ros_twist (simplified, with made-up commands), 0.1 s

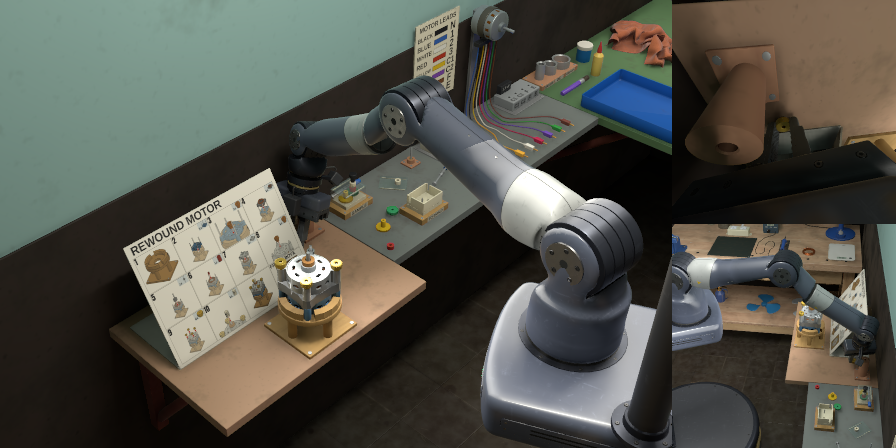R 629 -245 20, 7 34 -94, -98 21 0, 18. Base. Camera 54 1064 1189, 27 -74 -62, -94 -34 -1

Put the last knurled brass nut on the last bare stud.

twist: {linear: {x: -0.001, y: -0.006, z: 0.060}, angular: {x: 0.00, y: 0.00, z: 0.00}}
gripper: {position: 0.011}
cmd_vel: {linear: {x: 0.000, y: 0.000}, angular: {z: 0.00}}
